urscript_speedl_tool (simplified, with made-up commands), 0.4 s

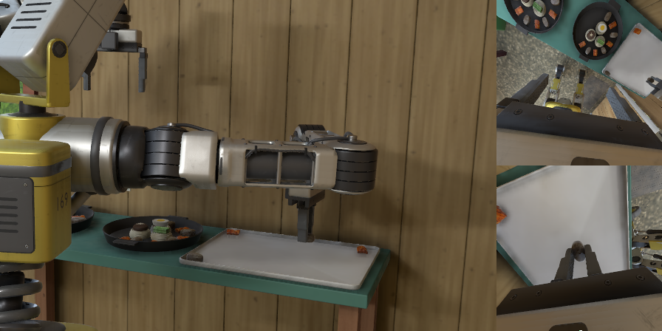R 135 353 1307, 0 100 0, -40 0 -92, 21. L -290 50 1369, 0 100 0, 100 0 -7, 110. Base. Camera 422, 1 16 99, 100 -3 0

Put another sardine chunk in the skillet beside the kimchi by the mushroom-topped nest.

right: speedl(in_tool([-0.232, 0.014, -0.008, 0.00, 0.01, -0.30]), a=5)
right: rq_move(210)
left: speedl(in_tool([0.000, 0.000, 0.000, 0.00, 0.00, 0.00]), a=5)
left: rq_move(0)
set_base([0.000, 0.000, 0.000])
